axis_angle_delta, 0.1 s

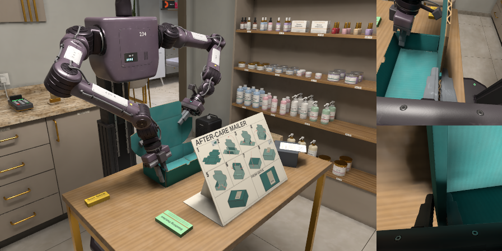R 436 -109 839, 27 14 -95, -4 99 14, 16. L 304 94 991, -2 -81 -58, -100 1 2, 3. Base. Camera 1246 -743 1454, -68 64 -36, 69 73 0

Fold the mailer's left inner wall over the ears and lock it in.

right position: 0.0 0.1 0.0; rotation: -0.99 0.04 0.14 1.8; gripper: 0.9
left position: 0.1 0.2 -0.2; rotation: 0.30 -0.47 0.83 0.6; gripper: 0.0
base: 0.0 0.0 0.0
